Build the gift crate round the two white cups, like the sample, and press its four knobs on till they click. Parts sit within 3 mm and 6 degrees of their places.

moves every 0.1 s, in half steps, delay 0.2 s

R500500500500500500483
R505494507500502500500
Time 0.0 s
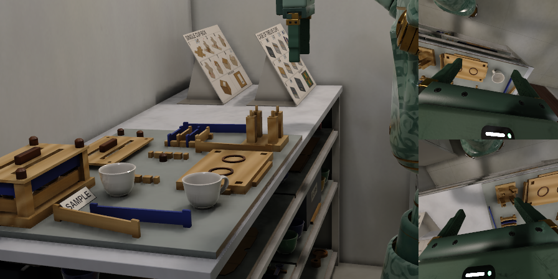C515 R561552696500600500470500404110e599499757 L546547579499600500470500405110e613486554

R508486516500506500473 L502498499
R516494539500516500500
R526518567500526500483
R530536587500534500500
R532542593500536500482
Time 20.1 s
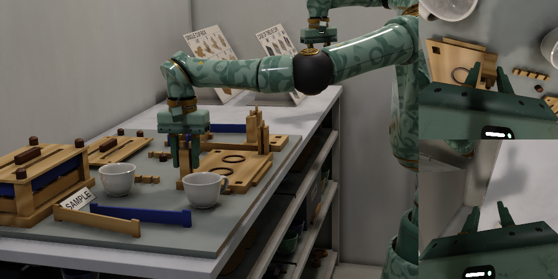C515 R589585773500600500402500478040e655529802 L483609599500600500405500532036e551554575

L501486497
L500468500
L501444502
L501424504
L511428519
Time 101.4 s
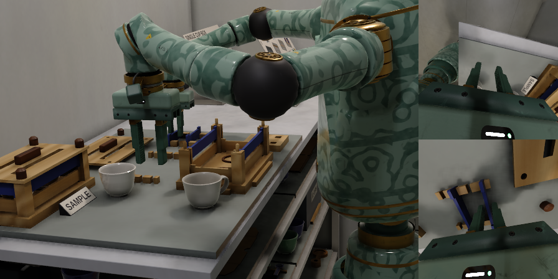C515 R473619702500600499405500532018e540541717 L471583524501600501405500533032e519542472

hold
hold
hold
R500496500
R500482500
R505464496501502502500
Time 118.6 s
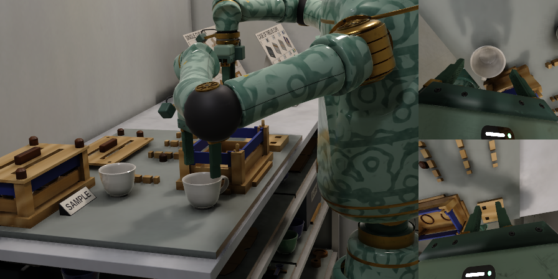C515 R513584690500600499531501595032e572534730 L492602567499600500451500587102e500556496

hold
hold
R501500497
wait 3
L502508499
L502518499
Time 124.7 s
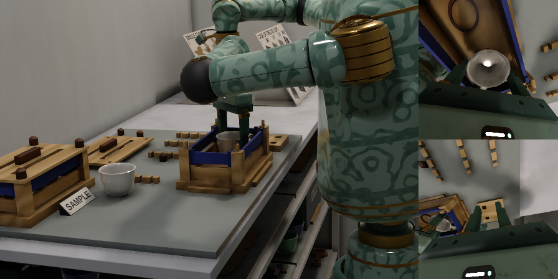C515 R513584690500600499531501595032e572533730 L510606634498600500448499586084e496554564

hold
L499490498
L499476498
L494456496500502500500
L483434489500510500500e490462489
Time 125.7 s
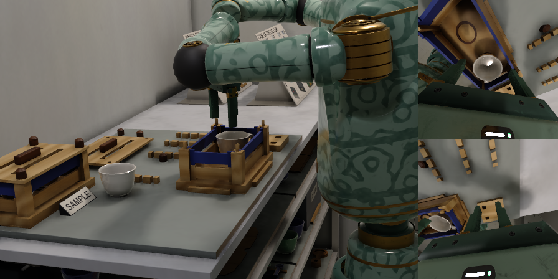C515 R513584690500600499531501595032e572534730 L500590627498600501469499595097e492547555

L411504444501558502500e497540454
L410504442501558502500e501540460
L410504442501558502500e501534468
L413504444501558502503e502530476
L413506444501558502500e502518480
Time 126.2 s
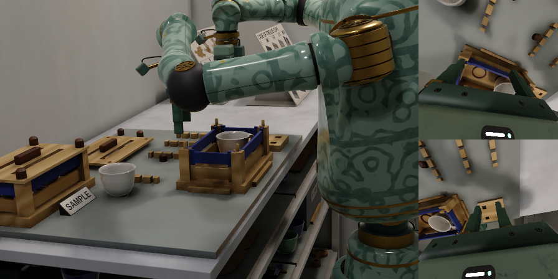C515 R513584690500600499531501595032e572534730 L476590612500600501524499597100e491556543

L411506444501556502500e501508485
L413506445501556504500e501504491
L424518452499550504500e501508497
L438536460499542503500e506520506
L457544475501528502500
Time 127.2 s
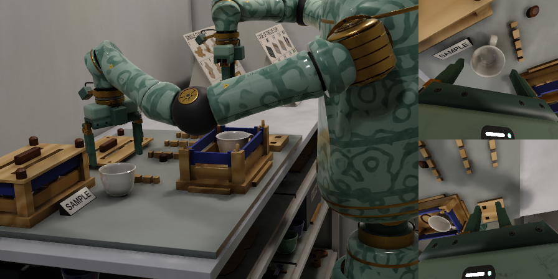C515 R513584690500600499531501595032e572533730 L444601591500600501582499557103e493565540

hold
L503508501498500501500
L503518501496500501500
L502528499
L502534499499500503500
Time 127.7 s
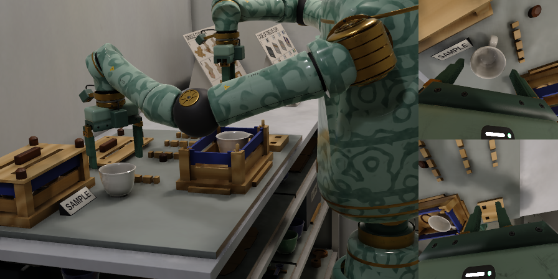C515 R513584690500600499531501595032e572533730 L444603591500600500582501557103e493566541

L500530500
L500522500
hold
L502502499500500500460
L502500499500500500460
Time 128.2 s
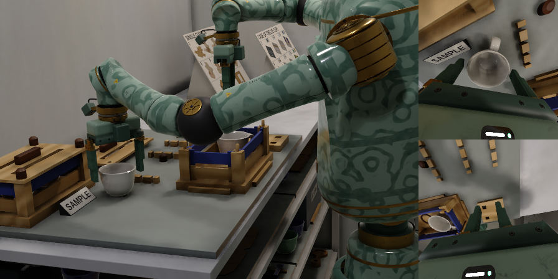C515 R513584690500600499531501595032e572533730 L444610591499600499582502557103e495570541

L502500499500500500460
L502498499500500500490
L500496500500500500490
L500484500500500500490
L503468501
L504444501500498500500
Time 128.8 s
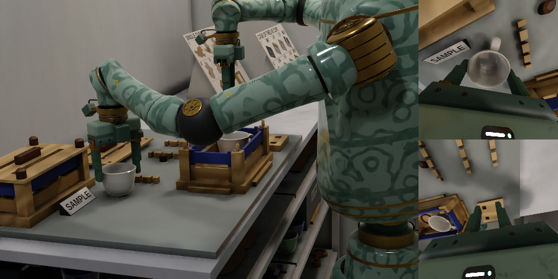C515 R513584690500600499531501595032e572534730 L444610591499600499582502557084e495569541

L507422502500494500500
L514412504500490500500
L523414507499484498500
L538420512499472498500
L555426517500460500500
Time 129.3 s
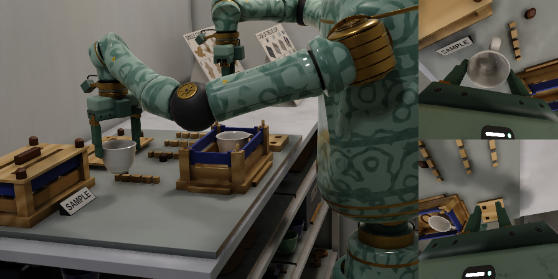C515 R513584690500600499531501595032e572533730 L446592592498600499579502562084e491557539

L570444520499450498500
L582464522499442498500
L586484523499438498500
L586496523499436496500
L587500525499436496500
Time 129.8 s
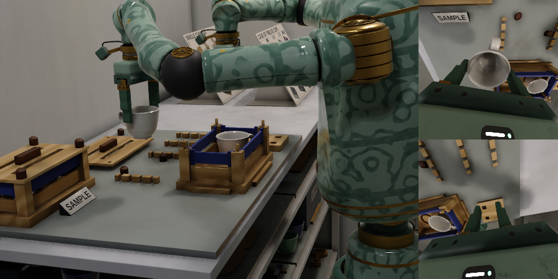C515 R513584690500600499531501595032e572533730 L464578597498600499544502590084e489542533

L587500525499438498500
L589504524499436498500
L586510523499438498500
L580522523499442498500e501490521
L573534521500448500500e500502525
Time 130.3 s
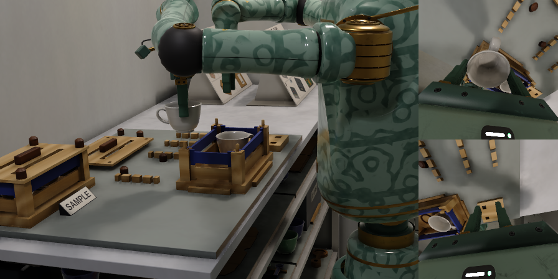C515 R513584690500600499531501595032e572533730 L487579604500600498485502599084e489532534

L555548517500460500500e500510517
L537556510501474497500e499524515
L519548506501488497500e498532507
L507534502500496500500
L503518501
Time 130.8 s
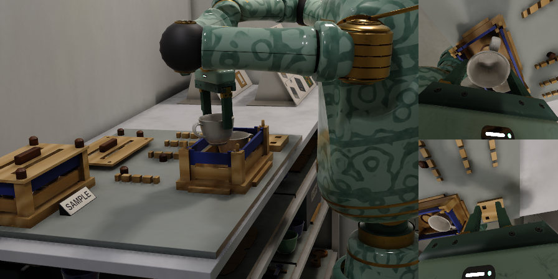C515 R513584690500600499531501595032e572534730 L502591609501600499450502586084e489537539

hold
hold
hold
L499506498501498504500
L499518498502496506500
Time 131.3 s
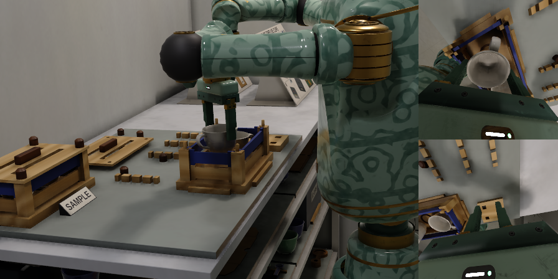C515 R513584690500600499531501595032e572534730 L502595609501600499449502586084e489539539

L499528498
L499534498501498502500
L499534498
L502526499
L502518499
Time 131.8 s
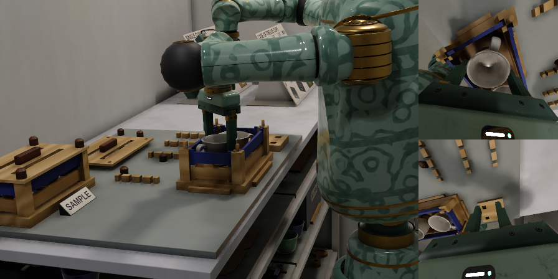C515 R513584690500600499531501595032e572534730 L502603609498600500447499585084e489544538

L500512500
L500506500
hold
hold
R490490497501500502516 L502500499500500500513
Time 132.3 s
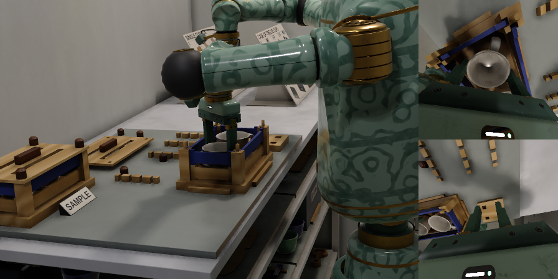C515 R513584690500600499531501595032e572534730 L502606609498600500447499585084e489547539

R475482494501500504533 L502498499
R444496490503500508500 L502484499
R414518485503500509520 L499464498
R399528482504500511500 L497442486
R394530482505500513516e421496468 L494430470
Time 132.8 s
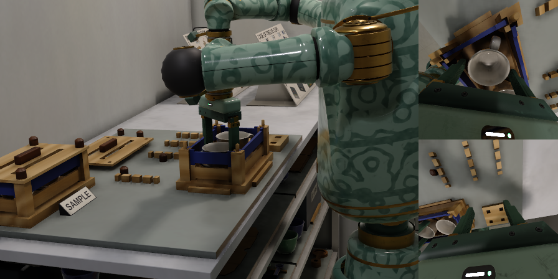C515 R503583688496600500531501595079e567532729 L502604609498600500447499585097e489546539

R393530480505500513500 L489436444
R396530481505500513500 L483454421
R395532479505500515500 L480470405e512492401
R394532482505500515500 L479484397
R394530482505500513500 L478492393
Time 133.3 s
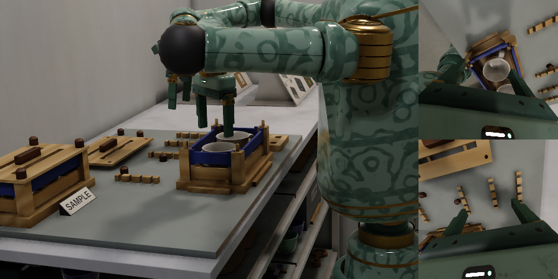C515 R472593683485599505531500595098e541533717 L498588592498600500447499585097e490534521

R396530481505500513500 L478494393
R396530481505500515500 L478494393
R396528481505500515500 L478494393
R399528482505500515500 L478494393
R406528484505500513500 L477494391
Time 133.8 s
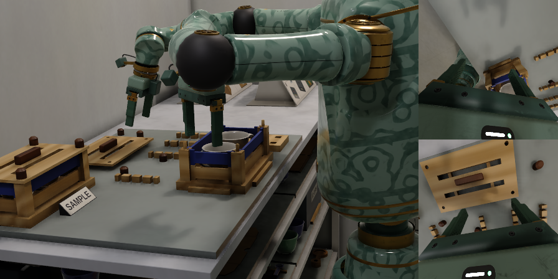C515 R445601678475597508531500595098e526539704 L493586566498600501447499585097e498535497

R433524489503500509500 L477496391
R462516494503500508500 L478496395
R483508500 L479492397
L482492405
L486496429
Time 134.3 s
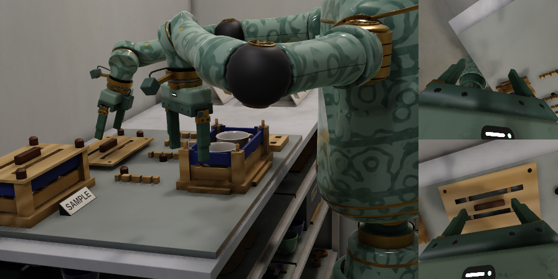C515 R427607675468594511532500595098e514546684 L486584534499600501447499585097e521538471

L491498455497500499500
L497498478
hold
L500500500
L500500500500500500500
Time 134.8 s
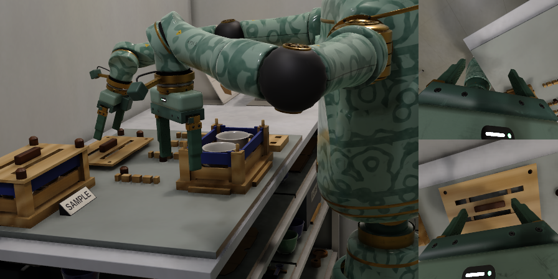C515 R426608675467594511532500595098e514546684 L484583522500600500447500585097e528538466

hold
R500500500
R500508500
R500520500
R500530500
R500534500
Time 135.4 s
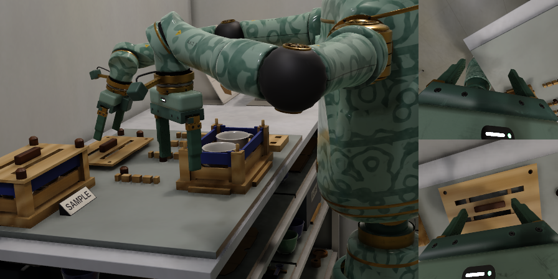C515 R426608675467594511532500595098e514546684 L484584522500600500447500585097e528538466

R502530499
R502522499
R502512499
hold
hold
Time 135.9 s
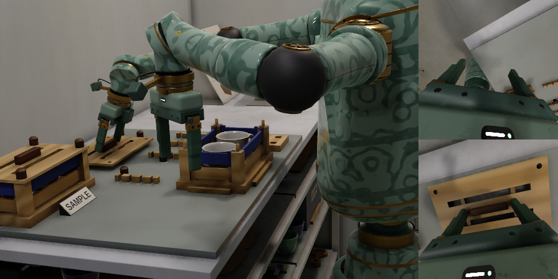C515 R426617675468594511532500595098e514551682 L484584522500600500447500585097e528538466

R501498502498500501460
R501498502498500501460
R500498500500500500460
R501500497500500500490
R502496499500500500490
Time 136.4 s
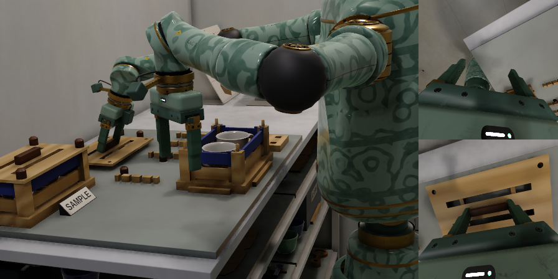C515 R426617675467594510532500595079e514551682 L484584522500600500447500585097e528538466

R502484499500500500490
R505468496
R526452484
R548442473
R564446459
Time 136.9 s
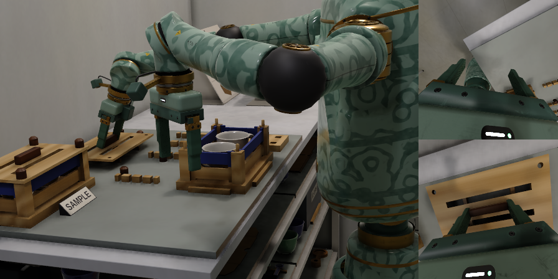C515 R427613674467594511532500595079e514549684 L484584522500600500447500585097e528538466

R576456450
R583464446
R585464445
R583464446
R581466446
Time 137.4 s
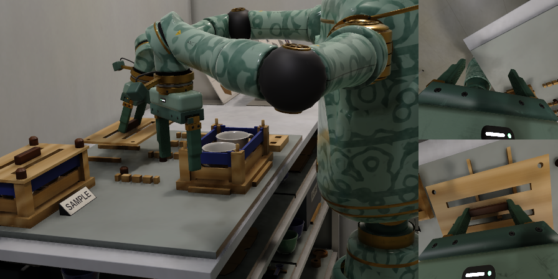C515 R449599660466594511532501595079e523538700 L484584522500600500447500585097e528538466

R583466446
R583464446
R584464443
R582466444
R584464443
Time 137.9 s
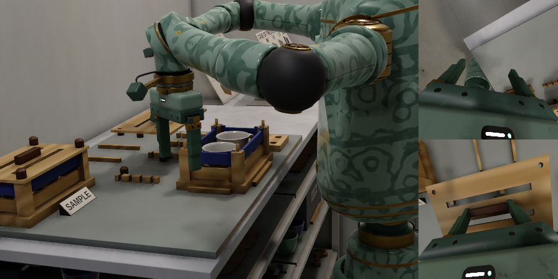C515 R471589646467594511532501595079e525531702 L484584522500600500447500585097e528538466

R584464443
R583466446
R583470446
R579484447
R571500450
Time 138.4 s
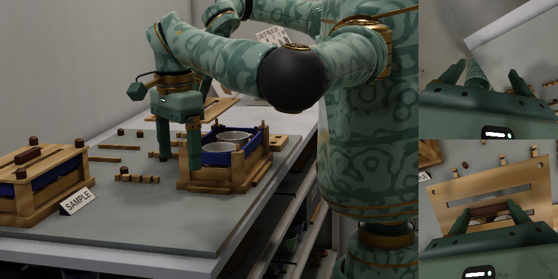C515 R494580631467594511532501595079e522524696 L484584522500600500447500585097e528538466

R558526461
R541544473
R523546486
R511536494
R504518499
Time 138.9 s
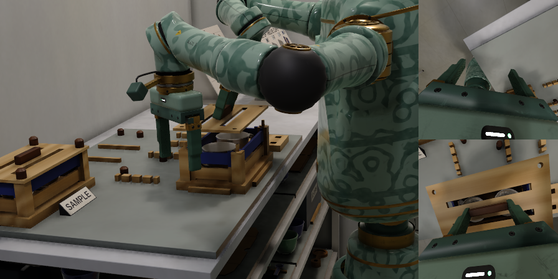C515 R507588622467594511532500595079e516527687 L484584522500600500447500585097e528538466

hold
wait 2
R500502500
R501506502
R501508502
R502510499
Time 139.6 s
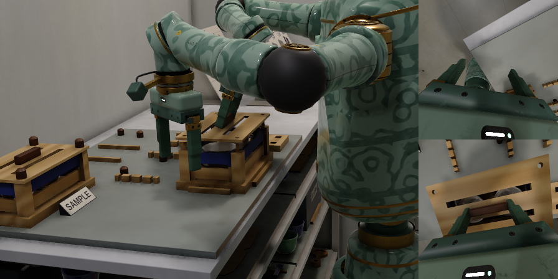C515 R507591622467594510532501595079e516529687 L484584522500600500447500585097e528538466

R502510499
R502510499
R502510499
R500508500
R500508500
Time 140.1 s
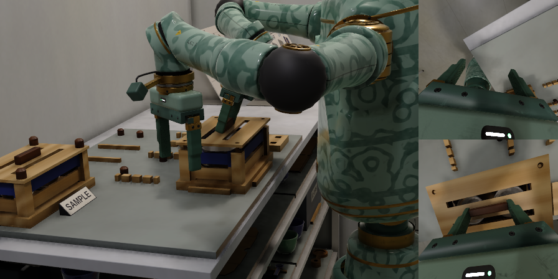C515 R507594622467594510532501595079e516531687 L484584522500600500447500585097e528538466

R501510502
R503510501
R502508499
R502502499
R500498500
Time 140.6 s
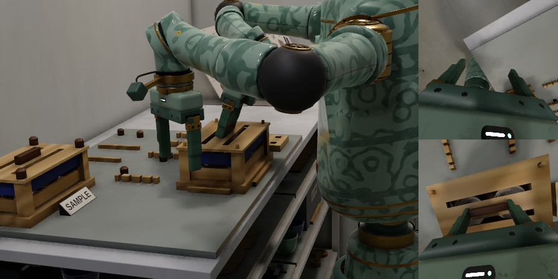C515 R507597622467594510532501595079e515533686 L484584522500600500447500585097e528538466

hold
hold
hold
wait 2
R502500499500500500513
hold
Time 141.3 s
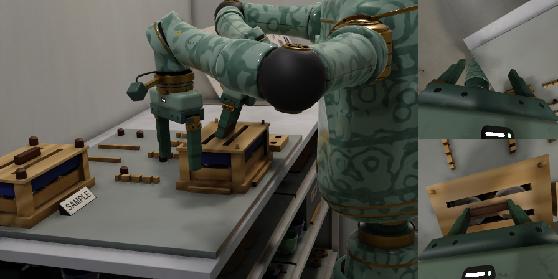C515 R507596622467594510532501595079e515533687 L484584522500600500447500585097e528538466

hold
hold
R501490502
R503472501
R493458511500502500500
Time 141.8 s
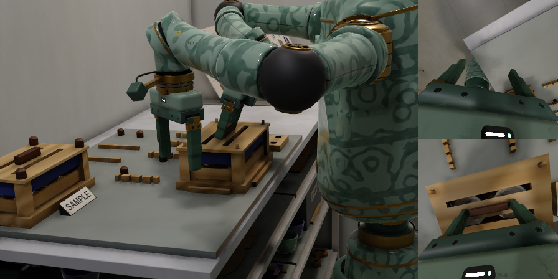C515 R507596622468594510531501595092e515533686 L484584522500600500447500585097e528538466

R480450533500506500500
R463464559500510500486
R451494578500512500500
R444516589500512500476
R441524592501514502500
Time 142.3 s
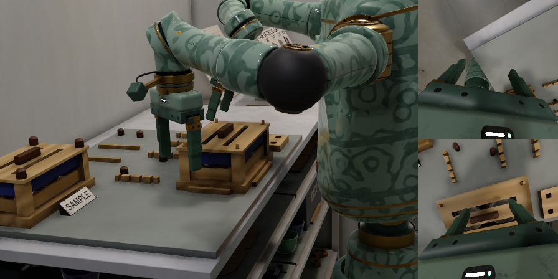C515 R500587634468594512538501593078e523528698 L484584522500600500447500585097e528538466

R443524592501514502486
R441524592500514500500
R441524592500514500486
R443524592503514501500
R443524592503514501500
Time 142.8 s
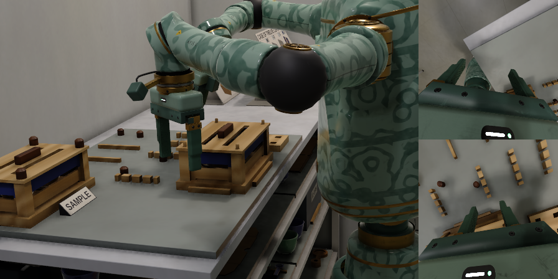C515 R484594659471594516549501587036e535533712 L484584522500600500447500585097e528538466

R442524590501514502500
R441524592501514502500
R442524590501514502500
R442524590501514502500
R442524590501514502500
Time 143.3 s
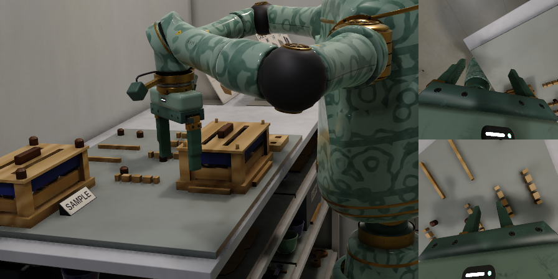C515 R469601682473594520560500580036e539537716 L484584522500600500447500585097e528538466

R440524591501514502500
R440524589501514502500
R441522586501512502500
R443522585503512501500
R454520569503512501500
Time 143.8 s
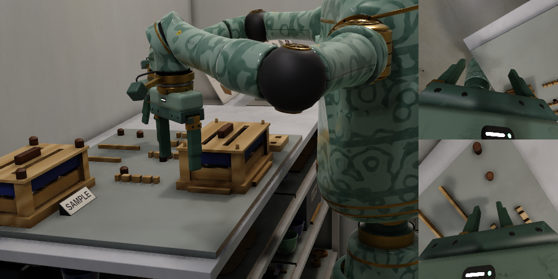C515 R451608710476594523571501571036e534544712 L484584522500600500447500585097e528538466

R470518542501508502500
R486514520
hold
R497500499
hold
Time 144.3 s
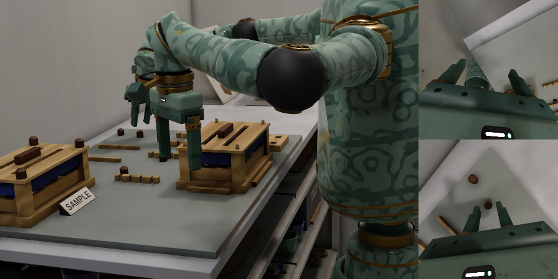C515 R444613721477594525575501566036e528547705 L484584522500600500447500585097e528538466

hold
hold
R500508500
R499518498
R499528498
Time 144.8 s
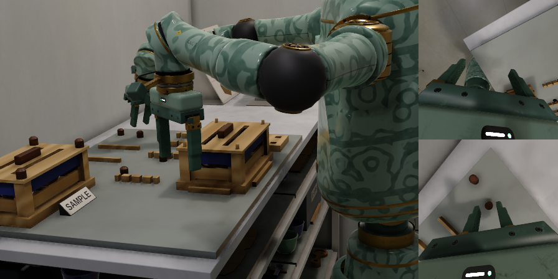C515 R444613721477594525575501567036e527548705 L484584522500600500447500585097e528538466

R500534500
R500530500
R500520500
R502510499
hold
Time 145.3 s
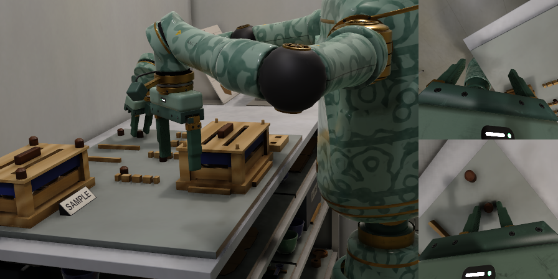C515 R443621721477594525575501566036e526552703 L484584522500600500447500585097e528538466

hold
R501498502500500500464
hold
hold
hold
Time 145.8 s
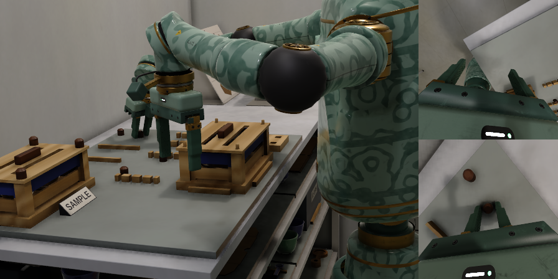C515 R444622721477594525575501567020e526552702 L484584522500600500447500585097e528538466

R502496499
R503484497
R509472490
R529464469
R549460445
R563462432
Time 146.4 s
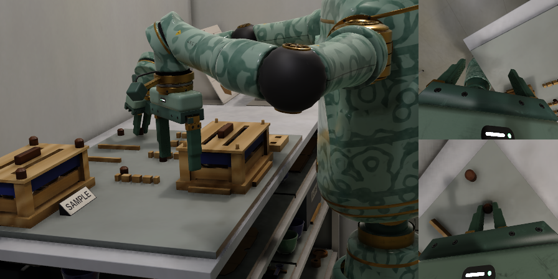C515 R444618720477594525575501567020e527550704 L484584522500600500447500585097e528538466

R567466426e535464534
R565468425e528468524
R567468424
R569466423
R567466426
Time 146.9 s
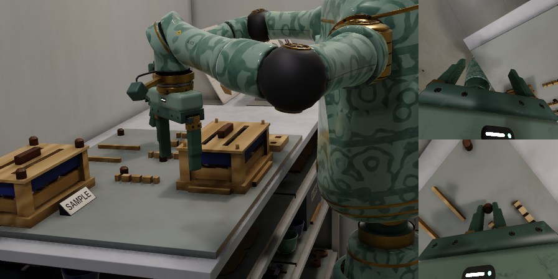C515 R462607699476594525575501567020e539540716 L484584522500600500447500585097e528538466

R567468424
R567468424
R567466424
R569466423
R568466421
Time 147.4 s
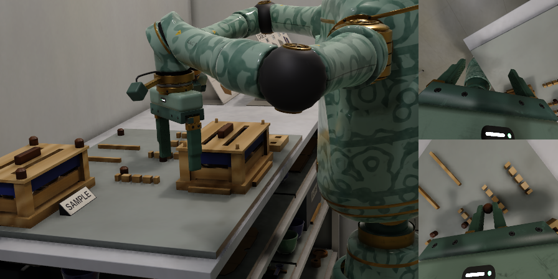C515 R481598679476594525575501567020e541535717 L484584522500600500447500585097e528538466

R568466421
R567470424
R560480430
R539500453
R518518479
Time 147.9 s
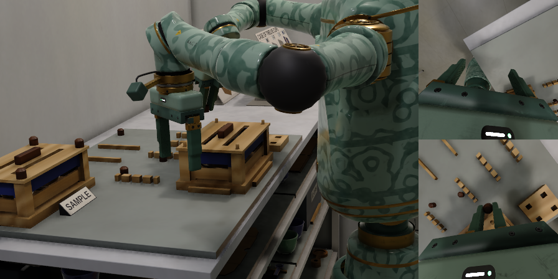C515 R497590660476594525575501567020e536531713 L484584522500600500447500585097e528538466

R508516493
hold
hold
R500500500
hold
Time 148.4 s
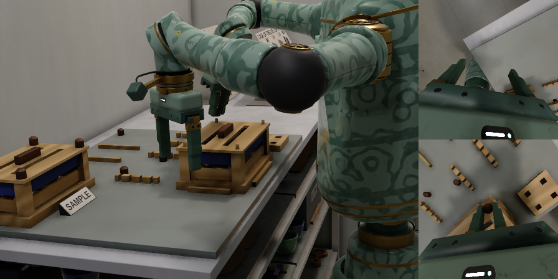C515 R503592654477594525575501567020e532532710 L484584522500600500447500585097e528538466

hold
R500504500
R500508500
R500512500
R500516500
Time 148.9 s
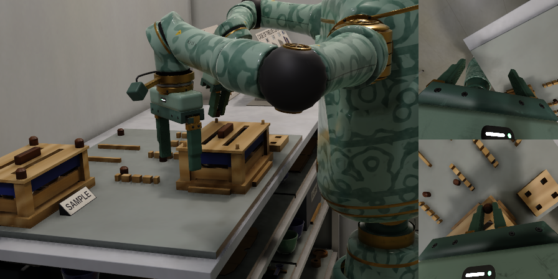C515 R503593654477594525575501567020e532532710 L484584522500600500447500585097e528538466

R502518499
R502518499
R500518500
R501522502
R501520502
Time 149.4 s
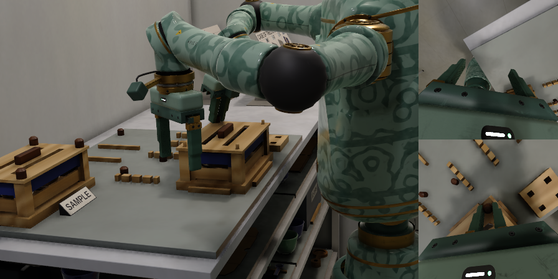C515 R503597654476594525575501567020e531534709 L484583522499600500447500585097e528538466

R501518502499500498500
R501512502
R501504502
R501502502
hold
